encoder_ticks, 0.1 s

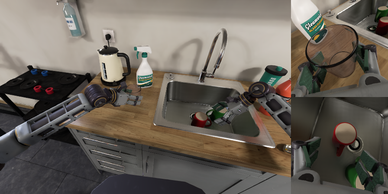R joints 38 51 -31 84 -95 86 -67, 623 -339 134, 9 48 -87, 99 -14 2, 94. L joints 33 54 -41 119 -131 45 16, 626 136 224, 67 -51 -55, -60 -80 1, 75. Torso joints 332. Camera 111 9 684, 75 9 -66, 12 -99 0
2479,2627,1691,2999,966,3025,1286,94,2419,2660,1576,3397,560,2565,2228,75,332

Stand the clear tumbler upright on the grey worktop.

2500,2618,1666,2974,935,3040,1274,94,2409,2659,1572,3394,543,2555,2225,63,332
